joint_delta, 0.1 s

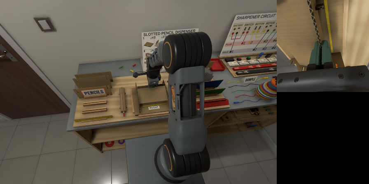R joints -1 33 109 -1 38 -88, 495 4 112, 0 -1 -100, 100 -1 0, 3. Torso joints 585. Base. Head -8 55. Camera 11 156 753, 57 -8 -82, -14 -99 0

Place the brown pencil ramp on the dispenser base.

R500526500499472501497 B500500500 E500500
